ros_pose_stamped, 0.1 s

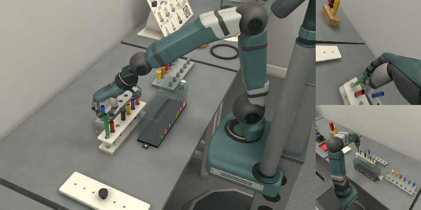R 494 250 160, 4 5 -100, 90 44 6, 6, tips 15 35 124, 21 56 126, 4 57 125. Base. Camera -54 1016 938, 33 -72 -62, -90 -43 2
pose: {position: {x: 0.4940, y: 0.2504, z: 0.1601}, orientation: {x: 0.530, y: 0.847, z: 0.032, w: 0.002}}
gripper: {position: 0.0062}
thumb: {thumb_x: 0.0149, thumb_y: 0.0351, thumb_z: 0.1241}
index: {index_x: 0.0207, index_y: 0.0557, index_z: 0.1259}
middle: {middle_x: 0.0042, middle_y: 0.0570, middle_z: 0.1250}
base: {forward: 0.0000, left: 0.0000, turn_left: 0.000}

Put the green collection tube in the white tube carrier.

pose: {position: {x: 0.4937, y: 0.2502, z: 0.1576}, orientation: {x: 0.540, y: 0.840, z: 0.047, w: 0.000}}
gripper: {position: 0.0000}
thumb: {thumb_x: 0.0167, thumb_y: 0.0473, thumb_z: 0.1204}
index: {index_x: 0.0204, index_y: 0.0467, index_z: 0.1225}
middle: {middle_x: 0.0038, middle_y: 0.0535, middle_z: 0.1239}
